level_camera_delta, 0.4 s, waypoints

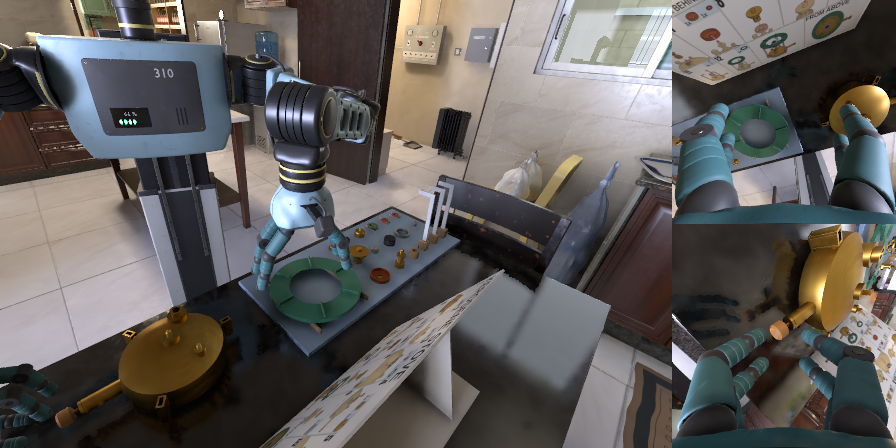R -397 465 229, 65 71 28, 61 -70 36, 36, tips 18 -26 131, 19 26 131, -19 26 131, -19 -26 131. L -35 294 372, 0 100 0, -92 0 -40, 112, tips 19 66 131, 19 -66 131, -19 -66 131, -19 66 131. Base. Camera 1302, 3 51 86, 100 -5 0

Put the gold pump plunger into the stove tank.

R507489511429419462500t500500500i500500500m500500500r500501500 L500500500 B500500500
